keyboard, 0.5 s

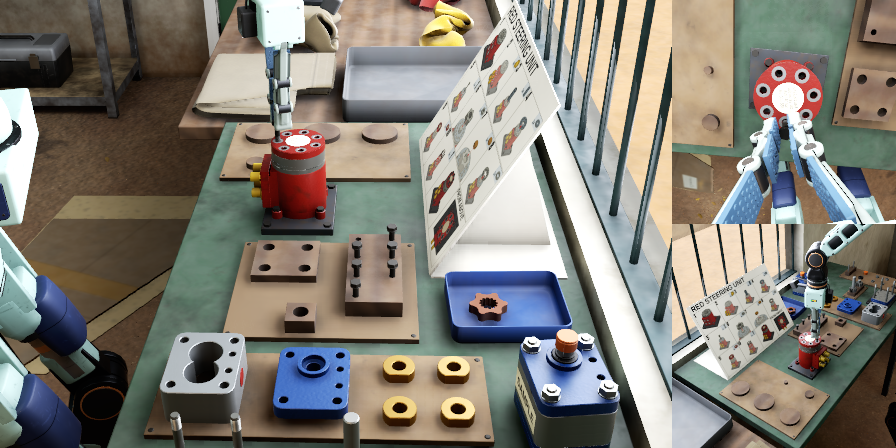R -94 536 1160, -1 100 0, 31 1 -95, 12. Base. Camera 1527, -1 53 85, 100 2 0

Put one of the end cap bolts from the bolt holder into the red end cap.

> d1 f20 w1 x5
